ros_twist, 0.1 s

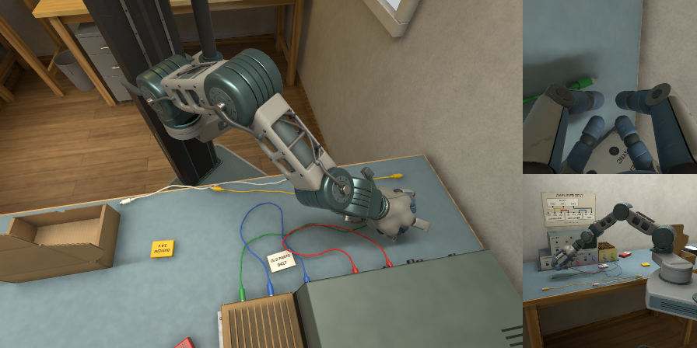R 754 26 75, 55 54 -64, 82 -19 54, 26, tips 0 -22 158, 23 0 157, 0 22 158, -23 0 157. Base. Camera 606 -381 664, -33 41 -85, 79 61 -1

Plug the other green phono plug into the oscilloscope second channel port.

twist: {linear: {x: 0.001, y: 0.054, z: -0.040}, angular: {x: 0.00, y: 0.00, z: 0.00}}
gripper: {position: 0.026}
thumb: {thumb_x: 0.000, thumb_y: 0.000, thumb_z: 0.000}
index: {index_x: 0.000, index_y: 0.000, index_z: 0.000}
middle: {middle_x: 0.000, middle_y: 0.000, middle_z: 0.000}
ring: {ring_x: 0.000, ring_y: 0.000, ring_z: 0.000}
cmd_vel: {linear: {x: 0.000, y: 0.000}, angular: {z: 0.00}}
